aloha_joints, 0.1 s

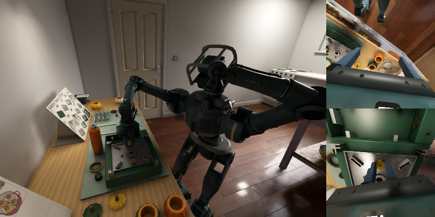R joints 121 39 -119 100 -68 78 148, 467 -185 99, 0 0 -100, -100 9 0, 25. L joints 155 42 -110 107 142 -102 62, 308 171 327, 0 0 -100, 0 100 0, 110. Torso joints 315. Base. Camera 777 419 618, -62 -67 -42, -74 67 2
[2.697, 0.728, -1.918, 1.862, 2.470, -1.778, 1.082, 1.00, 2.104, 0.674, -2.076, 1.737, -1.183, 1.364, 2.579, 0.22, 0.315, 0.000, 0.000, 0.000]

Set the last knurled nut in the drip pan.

[2.697, 0.728, -1.918, 1.861, 2.470, -1.779, 1.082, 1.00, 2.109, 0.671, -2.085, 1.739, -1.180, 1.357, 2.674, 0.36, 0.315, 0.000, 0.000, 0.000]
